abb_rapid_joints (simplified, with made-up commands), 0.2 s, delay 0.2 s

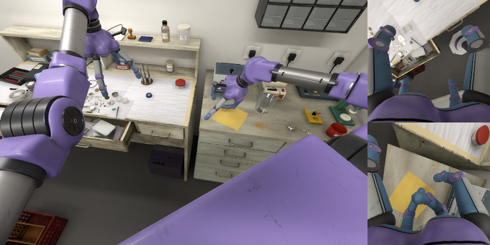R joints -15 84 110 96 -60 98, 545 -481 88, 41 17 -90, 45 -89 4, 92, tips 0 -138 164, 30 0 179, 0 -26 114, -30 0 179. L joints 78 -23 32 52 -144 143, 737 -32 272, 0 0 -100, -43 -90 0, 195, tips 0 110 179, 110 0 179, 0 -110 179, -110 0 179. Camera 87 -35 674, 56 -29 -78, -46 -89 0
T_ROB_R: MoveAbsJ [-15.4,83.7,109.7,96.4,-59.9,97.9], v10, fine, tool0;
T_ROB_R: g_MoveTo 92.4;
T_ROB_R: Set_thumb [0.0,-137.6,163.6];
T_ROB_R: Set_index [29.9,0.0,178.9];
T_ROB_R: Set_middle [0.0,-25.6,113.6];
T_ROB_R: Set_ring [-30.0,0.0,178.9];
T_ROB_L: MoveAbsJ [77.9,-23.5,32.1,52.2,-144.2,143.0], v10, fine, tool0;
T_ROB_L: g_MoveTo 195.4;
T_ROB_L: Set_thumb [0.0,109.8,178.8];
T_ROB_L: Set_index [109.9,0.0,178.8];
T_ROB_L: Set_middle [0.0,-109.9,178.8];
T_ROB_L: Set_ring [-109.9,0.0,178.8];

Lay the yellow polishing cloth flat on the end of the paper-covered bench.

T_ROB_R: MoveAbsJ [-10.7,67.3,105.9,92.2,-62.3,92.8], v400, fine, tool0;
T_ROB_R: Set_thumb [0.0,-137.0,163.2];
T_ROB_R: Set_index [29.7,0.0,178.8];
T_ROB_R: Set_middle [0.0,-25.5,113.1];
T_ROB_R: Set_ring [-29.7,0.0,178.8];
